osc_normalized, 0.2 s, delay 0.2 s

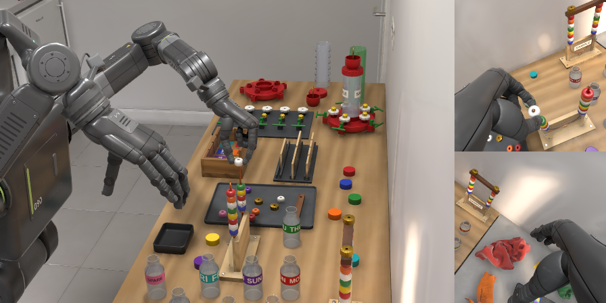R 436 -302 432, 0 0 -100, 100 0 0, 96, tips 15 -12 123, 21 106 124, 4 106 125, -13 107 122, -28 104 102. L 486 170 240, -1 -34 -94, -100 1 0, 7, tips 15 -30 124, 16 -60 126, 6 -44 68, -10 -41 60, -21 -40 54. Base. Camera 745 -1081 914, -20 87 -46, 98 20 -5

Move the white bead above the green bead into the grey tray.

[-0.005, -0.004, 0.001, 0.000, 0.000, 0.000, -1.00, 0.000, 0.000, 0.000, 0.000, 0.000, 0.000, 0.000, 0.000, 0.000, 0.000, 0.000, 0.000, 0.000, 0.000, 0.000, -0.005, 0.177, -0.124, 0.000, 0.000, 0.000, 1.00, 0.000, 0.000, 0.000, 0.000, 0.000, 0.000, 0.000, 0.000, -0.008, 0.000, -0.006, -0.009, 0.000, -0.003, -0.007, 0.000, 0.000, 0.000]
